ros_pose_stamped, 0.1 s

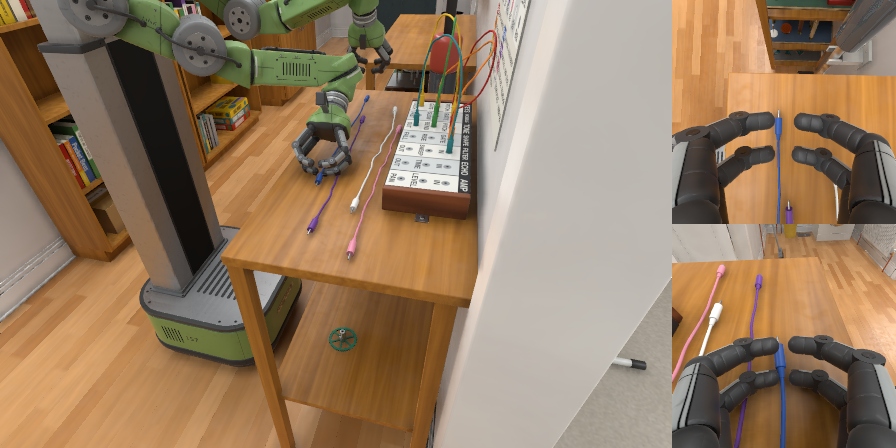R 439 -149 778, 0 -84 -54, -100 1 -1, 7, tips 18 -12 130, 18 12 131, -18 12 131, -18 -13 131. L 450 306 852, 0 42 -91, 100 0 0, 16, tips 18 16 131, 18 -16 131, -18 -16 130, -18 16 130. Base. Camera 687 -801 1183, -25 75 -61, 96 28 -4
right_pose: {position: {x: 0.4394, y: -0.1493, z: 0.7781}, orientation: {x: 0.617, y: -0.623, z: 0.341, w: 0.339}}
right_gripper: {position: 0.0073}
right_thumb: {thumb_x: 0.0181, thumb_y: -0.0116, thumb_z: 0.1303}
right_index: {index_x: 0.0184, index_y: 0.0117, index_z: 0.1309}
right_middle: {middle_x: -0.0184, middle_y: 0.0120, middle_z: 0.1307}
right_ring: {ring_x: -0.0184, ring_y: -0.0130, ring_z: 0.1310}
left_pose: {position: {x: 0.4504, y: 0.3057, z: 0.8517}, orientation: {x: -0.689, y: -0.691, z: -0.154, w: 0.152}}
left_gripper: {position: 0.0162}
left_thumb: {thumb_x: 0.0182, thumb_y: 0.0160, thumb_z: 0.1308}
left_index: {index_x: 0.0184, index_y: -0.0162, index_z: 0.1310}
left_middle: {middle_x: -0.0184, middle_y: -0.0162, middle_z: 0.1302}
left_ring: {ring_x: -0.0184, ring_y: 0.0158, ring_z: 0.1303}
base: {forward: 0.0000, left: 0.0000, turn_left: 0.000}

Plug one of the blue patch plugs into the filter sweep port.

right_pose: {position: {x: 0.4383, y: -0.1501, z: 0.7765}, orientation: {x: 0.617, y: -0.622, z: 0.340, w: 0.341}}
right_gripper: {position: 0.0004}
right_thumb: {thumb_x: 0.0181, thumb_y: -0.0087, thumb_z: 0.1303}
right_index: {index_x: 0.0184, index_y: 0.0067, index_z: 0.1309}
right_middle: {middle_x: -0.0184, middle_y: 0.0070, middle_z: 0.1307}
right_ring: {ring_x: -0.0184, ring_y: -0.0074, ring_z: 0.1310}
left_pose: {position: {x: 0.4504, y: 0.3056, z: 0.8518}, orientation: {x: -0.689, y: -0.691, z: -0.154, w: 0.152}}
left_gripper: {position: 0.0161}
left_index: {index_x: 0.0184, index_y: -0.0158, index_z: 0.1309}
left_middle: {middle_x: -0.0184, middle_y: -0.0163, middle_z: 0.1303}
left_ring: {ring_x: -0.0184, ring_y: 0.0162, ring_z: 0.1301}
base: {forward: 0.0001, left: -0.0001, turn_left: 0.000}
